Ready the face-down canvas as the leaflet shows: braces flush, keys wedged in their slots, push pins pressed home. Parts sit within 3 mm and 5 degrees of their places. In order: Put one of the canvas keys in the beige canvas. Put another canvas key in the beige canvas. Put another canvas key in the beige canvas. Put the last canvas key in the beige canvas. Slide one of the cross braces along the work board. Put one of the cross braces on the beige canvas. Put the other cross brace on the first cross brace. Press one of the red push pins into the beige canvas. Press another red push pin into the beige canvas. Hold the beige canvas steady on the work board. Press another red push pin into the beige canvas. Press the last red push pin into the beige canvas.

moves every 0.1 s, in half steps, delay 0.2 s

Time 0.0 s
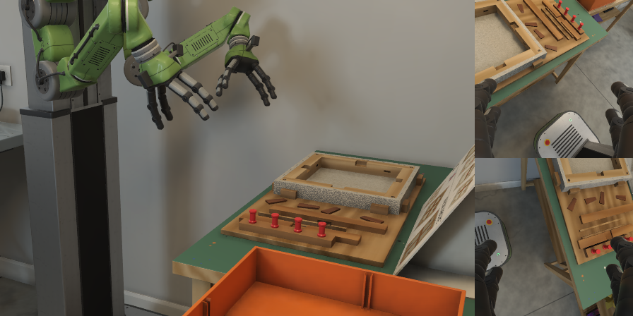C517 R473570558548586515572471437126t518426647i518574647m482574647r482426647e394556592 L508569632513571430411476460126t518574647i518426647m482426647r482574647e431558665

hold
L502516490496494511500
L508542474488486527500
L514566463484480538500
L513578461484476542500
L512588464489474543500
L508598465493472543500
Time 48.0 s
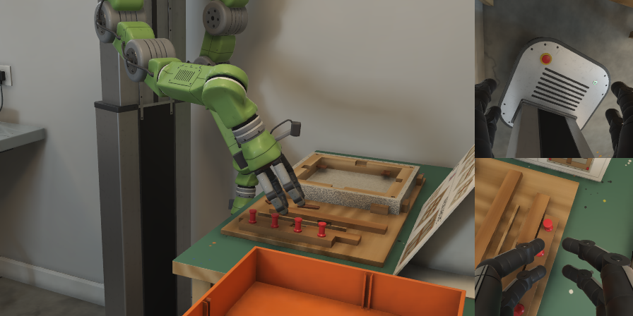C517 R531601515552585493488500401019t518482647i518518647m482518646r482482647e449542581 L507689651493598484472482405126t518574647i518426647m482426647r482574647e482562690

R534500607502514499500
R534502607502514499500
R532504601502514499500
R529508594502512499500
R524516575502510499500
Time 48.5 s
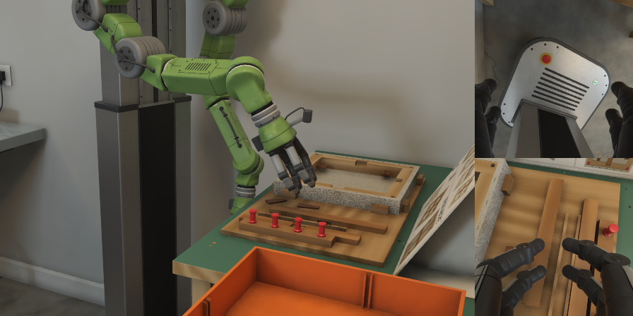C517 R540601543551585486474499403019t518482647i518518647m482518646r482482647e442542593 L507689651493598484472482406126t518574647i518426647m482426647r482574647e482562690

R517526558502508499500
R510540537
R506544520500502500500
R501530509
hold
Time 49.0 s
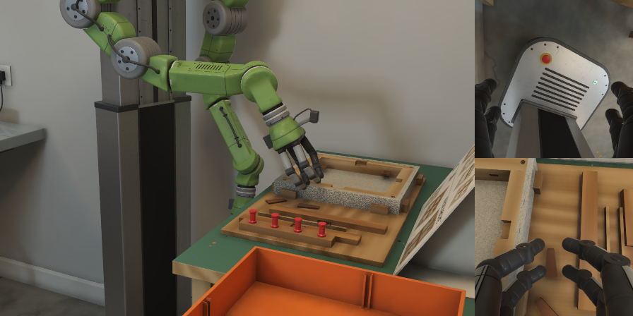C517 R545606558550585482467500406019t518482647i518518647m482518646r482482647e441543594 L507689651493598484472482406126t518574647i518426647m482426647r482574647e482562690

hold
hold
hold
R500500500
R500508500
R498522501502500499500
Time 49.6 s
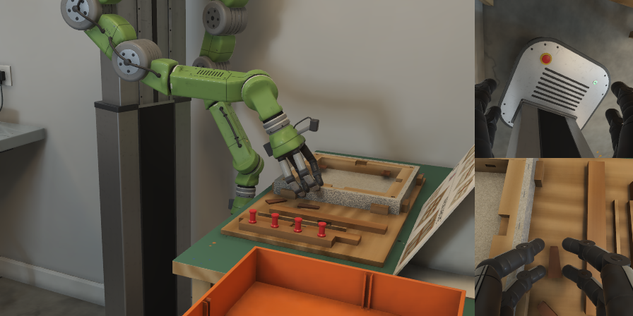C517 R545610560550585482467500406019t518482647i518518647m482518646r482482647e441544594 L507689651493598484472482406126t518574647i518426647m482426647r482574647e482562690

R496530501
R496530501
R498520501
hold
hold
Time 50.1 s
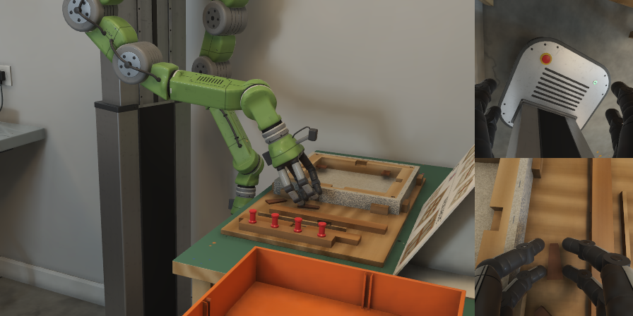C517 R544616560550585483467500406019t518482647i518518647m482518646r482482647e442545594 L507689651493598484472482406126t518574647i518426647m482426647r482574647e482562690

Rt500504500i500497500m500497500r500504500
Rt500506500i500494500m500495500r500506500
Rt500506500
Rt500506500i500494500m500495500r500506500
Rt500506500i500494500m500495500r500506500
Rt500506500i500494500m500495500r500506500
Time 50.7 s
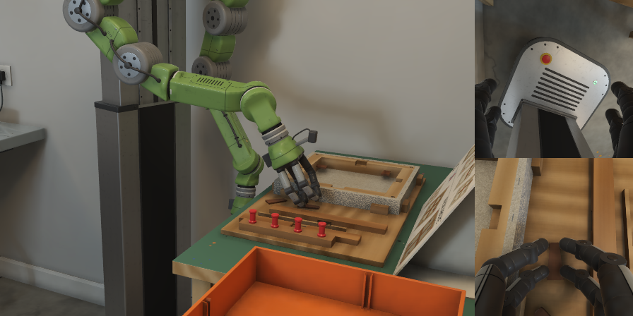C517 R544617560550585483467500406008t518488647i518512647m482513647r482487647e442546594 L507689651493598484472482406126t518574647i518426647m482426647r482574647e482562690

Rt500505500i500494500m500499500r500506500
Rt500503498i500496497m500494497r500506497
Rt500505496i500491495m500489495r500511494
Rt500502498i500496497m500493497r500506496
R499502498
R499498498
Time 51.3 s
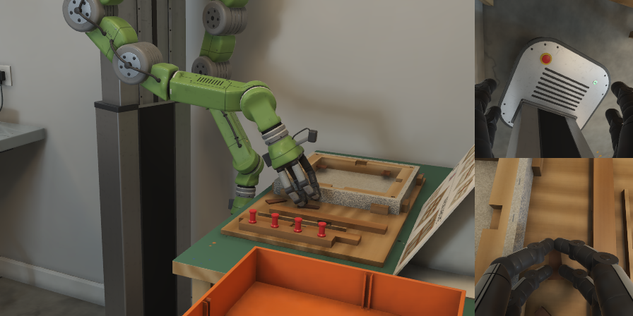C517 R544617560550585483467500406000t518494646i518507646m482512647r482490647e442546594 L507689651493598484472482406126t518574647i518426647m482426647r482574647e482562690

R500478500
R501454502
R505436504
R514432507500502500500
R543446517500504500500
R573468530500506500500
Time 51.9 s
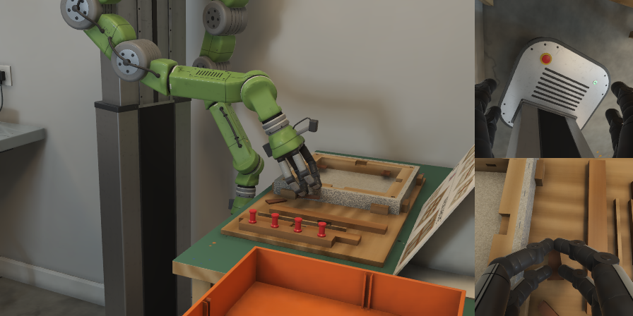C517 R545607560550585483467500406000t518494646i518507646m482512647r482490647e441542594 L507689651493598484472482406126t518574647i518426647m482426647r482574647e482562690

R598486542500506500500
R609496547500508500500
R606504547500508500500
R596510542500506500500
R577520532500504500500
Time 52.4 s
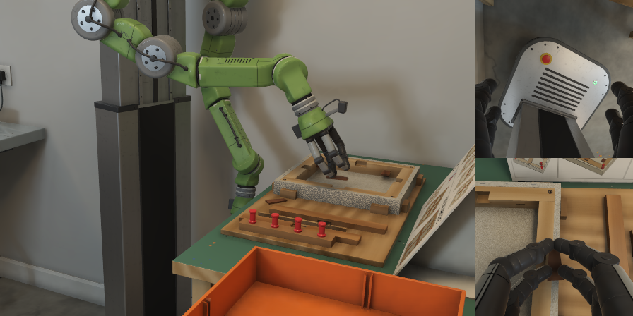C517 R567601569549585479461500408000t518494646i518507646m482512647r482490647e463540592 L507689651493598484472482405126t518574647i518426647m482426647r482574647e482562690

R561530522501504497500
R543544510
R527548501
R512532499
R502512499
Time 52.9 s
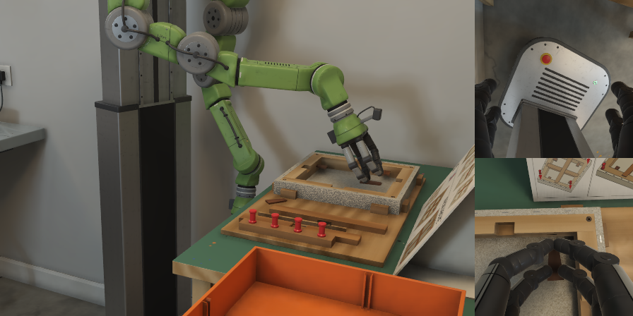C517 R585609575548585477457500410000t518494646i518507646m482512647r482490647e481539593 L507689651493598484472482406126t518574647i518426647m482426647r482574647e482562690

hold
R494500499500500500500
hold
hold
hold
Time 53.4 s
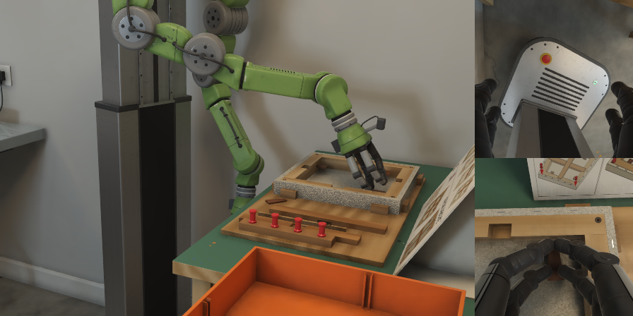C517 R586612575548585477458500409000t518494646i518507646m482512647r482490647e481539593 L507689651493598484472482406126t518574647i518426647m482426647r482574647e482562690

hold
hold
R499500498
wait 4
R499496498
hold
R500498500
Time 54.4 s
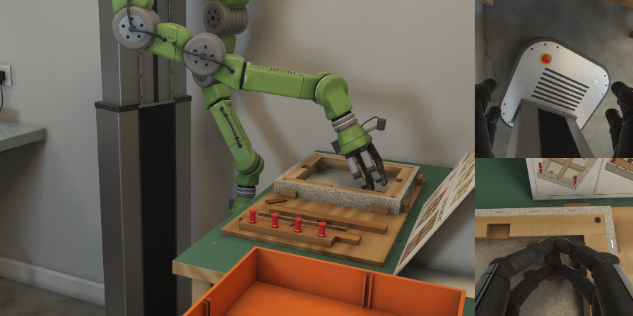C517 R586612575548585478458500409000t518494646i518507646m482512647r482490647e482539593 L507689651493598484472482406126t518574647i518426647m482426647r482574647e482562690

hold
hold
R500498500500502500500
R504498499500504500500
R509498499
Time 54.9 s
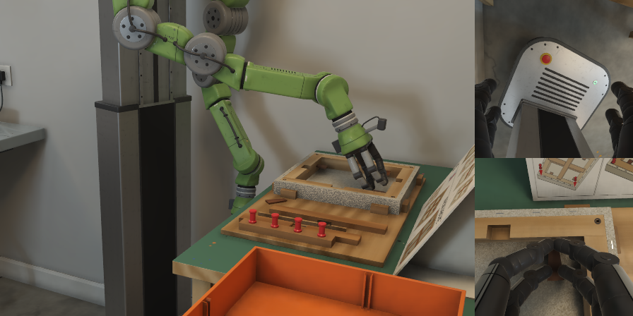C517 R587612575548585477457500409000t518494646i518507646m482512647r482490647e482539593 L507689651493598484472482406126t518574647i518426647m482426647r482574647e482562690

R511498495
R513500491
R518496490
R519498489
R518498490
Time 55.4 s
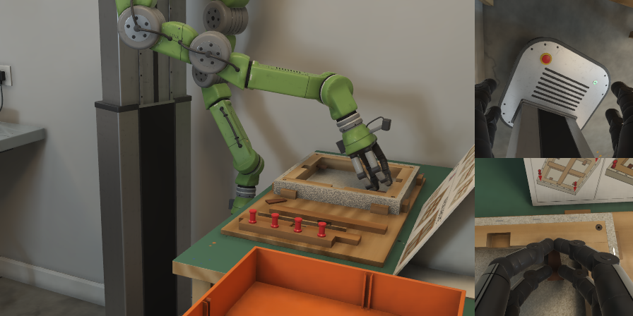C517 R590612574548585477456500410000t518494646i518507646m482512647r482490647e487537592 L507689651493598484472482406126t518574647i518426647m482426647r482574647e482562690

R511498495
R503498498
hold
hold
R496498501
